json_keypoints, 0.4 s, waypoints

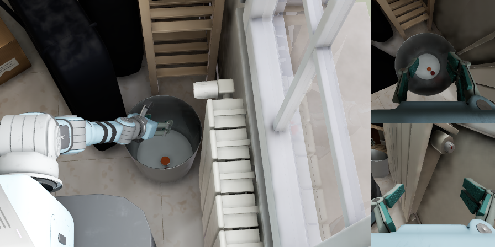R 375 -382 664, 61 73 -29, 78 -52 34, 120. L 242 506 411, 40 43 -81, 83 -54 12, 66. Camera 286 -86 1844, 3 38 -93, 100 -7 0
{"right": {"points": [301.4, -470.3, 699.0, 320.3, -345.7, 640.6, 429.9, -418.8, 687.8]}, "left": {"points": [194.7, 455.1, 508.4, 277.6, 482.9, 415.8, 206.6, 529.4, 405.6]}}

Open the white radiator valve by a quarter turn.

{"left": {"points": [173.5, 470.0, 556.5, 286.1, 477.5, 496.2, 223.1, 517.7, 448.7]}}
